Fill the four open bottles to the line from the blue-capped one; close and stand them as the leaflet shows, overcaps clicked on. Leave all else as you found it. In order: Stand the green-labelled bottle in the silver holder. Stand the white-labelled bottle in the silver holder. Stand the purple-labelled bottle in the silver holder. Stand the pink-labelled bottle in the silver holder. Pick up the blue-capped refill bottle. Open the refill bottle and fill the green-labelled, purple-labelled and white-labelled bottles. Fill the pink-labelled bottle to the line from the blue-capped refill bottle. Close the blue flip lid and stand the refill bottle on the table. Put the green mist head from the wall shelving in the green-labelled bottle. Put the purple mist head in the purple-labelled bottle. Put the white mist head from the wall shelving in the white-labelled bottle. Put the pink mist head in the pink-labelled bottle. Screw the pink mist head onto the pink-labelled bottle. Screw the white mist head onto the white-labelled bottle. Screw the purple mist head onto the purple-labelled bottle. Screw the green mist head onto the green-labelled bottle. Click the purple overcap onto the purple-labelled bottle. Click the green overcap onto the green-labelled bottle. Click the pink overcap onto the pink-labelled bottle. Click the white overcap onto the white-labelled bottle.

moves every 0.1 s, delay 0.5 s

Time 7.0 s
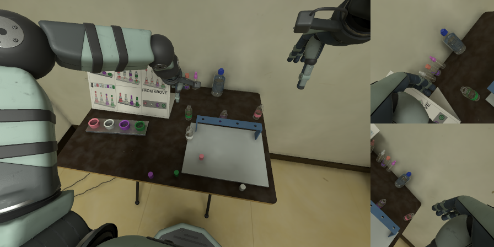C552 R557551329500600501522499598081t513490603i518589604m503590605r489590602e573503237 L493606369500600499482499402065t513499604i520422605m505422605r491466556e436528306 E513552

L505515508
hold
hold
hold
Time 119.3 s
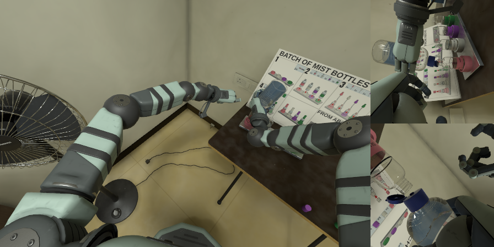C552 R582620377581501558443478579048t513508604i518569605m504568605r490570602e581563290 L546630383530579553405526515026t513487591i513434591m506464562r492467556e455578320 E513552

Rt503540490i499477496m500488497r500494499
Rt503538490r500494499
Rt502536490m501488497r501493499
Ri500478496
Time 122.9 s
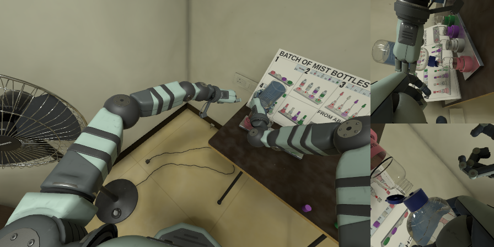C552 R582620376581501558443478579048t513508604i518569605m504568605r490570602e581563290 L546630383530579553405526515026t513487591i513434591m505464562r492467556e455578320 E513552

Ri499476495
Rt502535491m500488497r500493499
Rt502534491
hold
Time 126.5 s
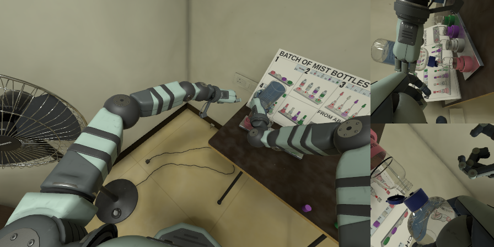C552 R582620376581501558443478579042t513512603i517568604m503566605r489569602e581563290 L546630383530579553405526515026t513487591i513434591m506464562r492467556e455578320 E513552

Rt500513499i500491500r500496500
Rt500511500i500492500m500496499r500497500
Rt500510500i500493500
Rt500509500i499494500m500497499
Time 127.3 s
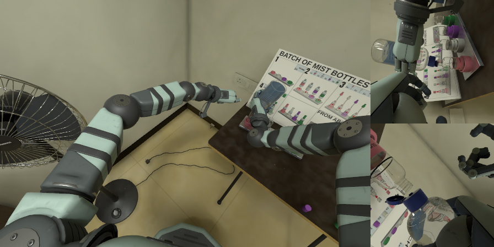C552 R582620376581501558443478579045t513510604i518569605m503567605r490569602e581563290 L546630383530579553405526515026t513487591i513434591m506464562r492467556e455578320 E513552

Rt503538489m501488496
Rt503535490i499478496r500493499
Rt503534491
hold
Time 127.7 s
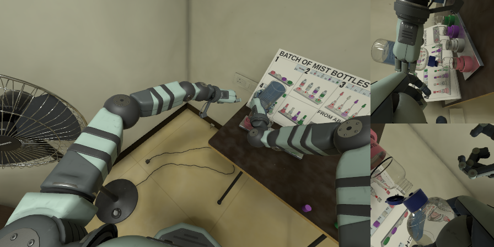C552 R582620376581501558443478579047t512508604i518569605m503567605r490569602e581563290 L546630383530579553405526515026t513487591i513434591m506464562r492467556e455578320 E513552

hold
hold
hold
hold
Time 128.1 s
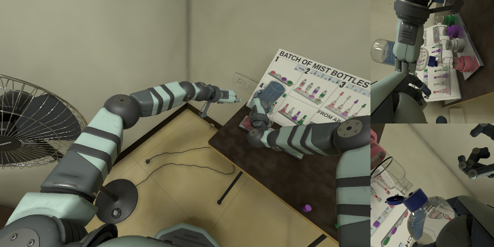C552 R582620376581501558443478579041t513513603i518568604m504566605r490569602e581563290 L546630383530579553405526515026t513487591i513434591m506464562r492467556e455578320 E513552

hold
hold
hold
Rt502531492i499481497m500490497r501493499
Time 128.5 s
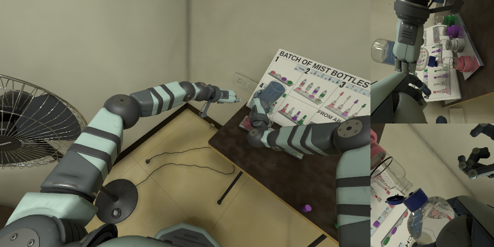C552 R582620376581501558443478579042t513512603i518567604m504566605r489569602e581563290 L546630383530579553405526515026t513487591i513434591m506464562r492467556e455578320 E513552

Rt501523497i499486499m500493498r501494499
Rt501516499i499489500m500495499r501495500
Rt500513500i499491501m500496499r500496500
Rt500511500i499492500r500497500
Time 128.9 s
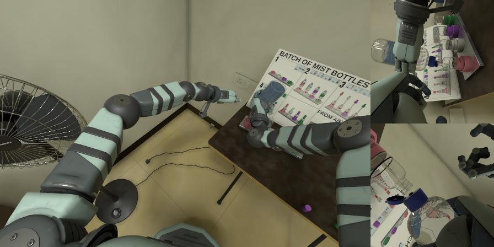C552 R582620376581501558443478579042t513512603i518567604m504566605r489569602e581563290 L546630383530579553405526515026t513487591i513434591m506464562r492467556e455578320 E513552

Rt500511500i500493500m500497499
Rt500510500m500498499r500498500
Rt500509500i500494500
Rt500508500i499495500r500499500
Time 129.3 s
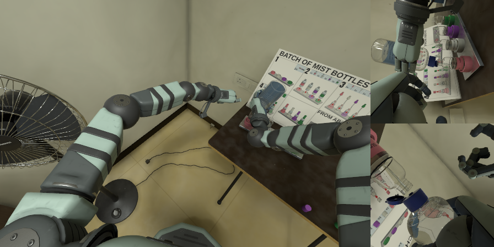C552 R582620376581501558443478579044t513511604i518568605m504566605r490569602e581563290 L546630383530579553405526515026t513487591i513434591m506464562r492467556e455578320 E513552

R499499498m500498499
R498499497
Rt500507500
Ri500495500
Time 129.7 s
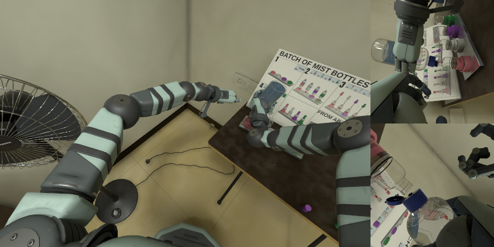C552 R582620376581501558443478579047t513508604i518569605m504567605r490569602e581563290 L546630383530579553405526515026t513487591i513434591m506464562r492467556e455578320 E513552

hold
hold
Rt501514499i500491499m500496499r500498500
Rt501523497i499486498m500494498r500497500
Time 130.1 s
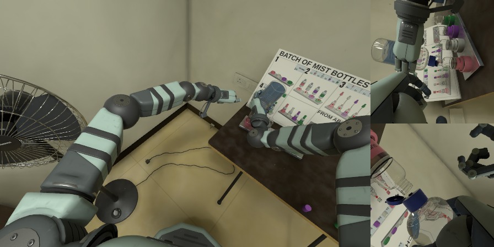C552 R582620376581501558443478579047t513508604i517570605m504567605r490569602e580563290 L546630383530579553405526515026t513487591i513434591m506464562r492467556e455578320 E513552

Rt501524496i499485498m500493498r500496499
Rt501522497
Rm500493498r501496499
hold
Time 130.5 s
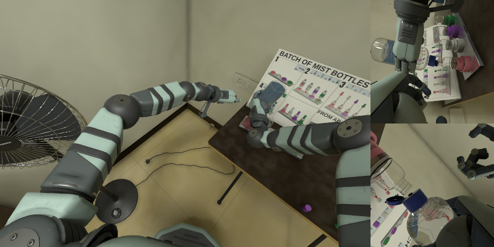C552 R582620376581501558443478579048t513508604i518570605m504567605r490569602e580563290 L546630383530579553405526515026t513487591i513434591m506464562r492467556e455578320 E513552

hold
hold
hold
hold
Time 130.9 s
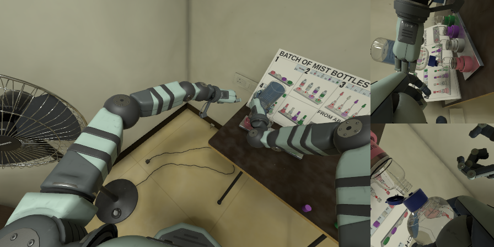C552 R582620376581501558443478579043t513511604i517568604m503566604r489569602e580563290 L546630383530579553405526515026t513487591i513434591m506464562r492467556e455578320 E513552

hold
hold
hold
hold
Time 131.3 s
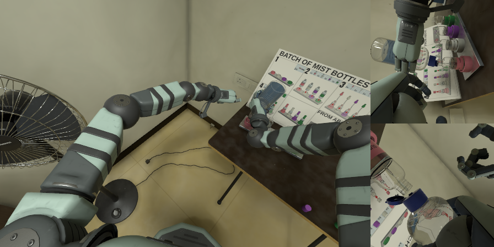C552 R582620376581501558443478579043t513511604i517568604m503566604r490569601e580563290 L546630383530579553405526515026t513487591i513434591m506464562r492467556e455578320 E513552

hold
hold
hold
hold
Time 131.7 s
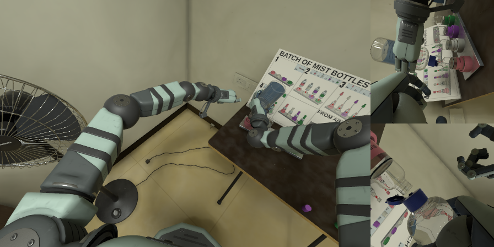C552 R582620376581501558443478579043t513511604i517568604m503566604r490569601e580563290 L546630383530579553405526515026t513487591i513434591m506464562r492467556e455578320 E513552

hold
R498483497 L496489489496506502500t500498500i500503500
R496468495500500501500 L492478479492513504500t500495500i500505500
R492466492503500509500e516484489 L488467470490519505500
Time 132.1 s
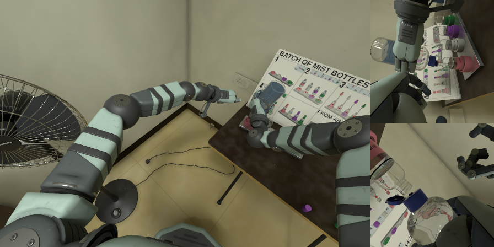C552 R582620376581501558443478579043t513511604i517568604m503566604r490569601e580563290 L546630383530579553405526515026t513487591i513434591m506464562r492467556e455578320 E513552

R489476488506499519500 L486463464487522505500i501505500
R488484486508499526500 L487461463485524506500i501505500
R486489485508499529500 L487461463485525507500t501499500i501505500
R485490484508499529500 L487460461485525507500t501498500i501505500
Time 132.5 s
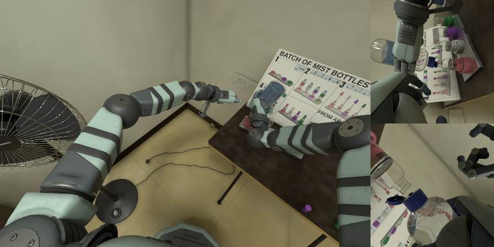C552 R581615375581501558443478579043t513511604i517568604m503566604r490569601e582558288 L545628380532582548405525520024t513486591i513435591m505464562r492467556e453573320 E513552

R484491483509498530500 L487459460485525507500t500497500i500505500e528478491
R484492482509498530500 L487459460485525506500t500496500i500505500
R484493482509499529500 L489461461485525506500t500496500i500505500
R484493482509499529500 L490467467487522506500t501496500i501505500
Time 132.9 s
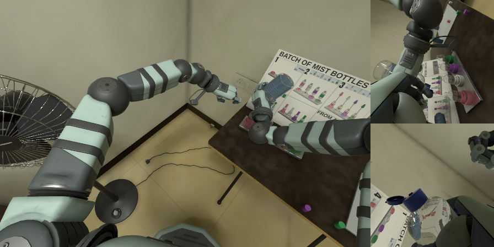C552 R577607371577520560453455576043t513511604i517568604m503566604r490569601e589555284 L540613365536591521414524546017t513482591i514442591m506464562r492467556e454560320 E513552

R484495482508499529500 L492476474490516505500t501496500i501505500
R485497482508499530500 L494486484494509503500t500496500i500505500
R485498482509499530500e481490507 L497495493498504501500t500496500i500505500
R485498482509499529500e475487510 Lt500497500i501505500
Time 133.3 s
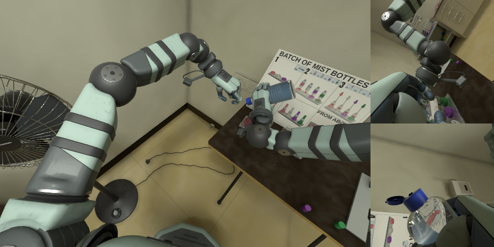C552 R571605365564541565473432569043t513511604i517568604m503566604r490569601e590553283 L535598350530595492430528566011t514479591i515447592m506464562r492467556e460553317 E513552

R485499483508499529500t500521497i500487499r500496500e475488508 Lt500496500
R486500483508499529500e479489505 Lt500496500
R486501482509499530500e480491504 Lt500495500
R486502482509499529500 Lt500495500
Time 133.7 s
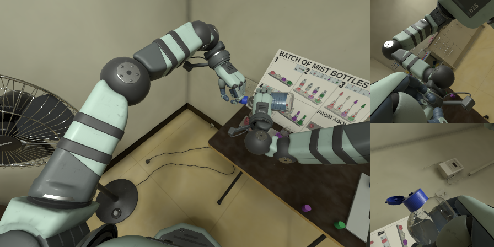C552 R562603357537557574511419557043t513511604i517568604m503566604r490569601e584547284 L532587339519594472446534577003t515474591i515454592m506464562r492467556e468549314 E513552

R485503482509499530500 Lt500495499
R485503482508499529500 Lt500499499i500502499
R485503482508499530500 Lt500498498i500503498m500500498r500499498
R485503483509499530500e476502505 Lm500500497r500500498
